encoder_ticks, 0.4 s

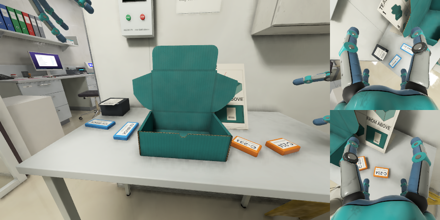R joints 9 62 2 124 -119 56 -40, 491 -356 979, 76 34 -55, 1 -85 -52, 126, tips 0 -73 123, 72 0 123, 0 72 123, -72 0 123. L joints 60 73 -19 110 -95 76 -64, 529 293 1177, 66 -39 -64, -42 -90 11, 126, tips 0 73 123, 73 0 123, 0 -73 123, -73 0 123. Torso joints 419. Base. Head 6 21. Camera 169 9 1051, 93 9 -35, 10 -100 0
2150,2758,2070,3458,698,2689,1588,126,0,-73,123,72,0,123,0,72,123,-72,0,123,2731,2882,1830,3294,964,2914,1315,126,0,73,123,73,0,123,0,-73,123,-73,0,123,419,0,0,2048,2111,2281

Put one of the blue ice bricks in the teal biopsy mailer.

2169,2642,1960,3390,541,2668,1663,126,0,-73,123,72,0,123,0,72,123,-72,0,123,2752,2847,1734,3262,865,2972,1481,126,0,73,123,73,0,123,0,-73,123,-73,0,123,419,0,0,2048,2112,2281
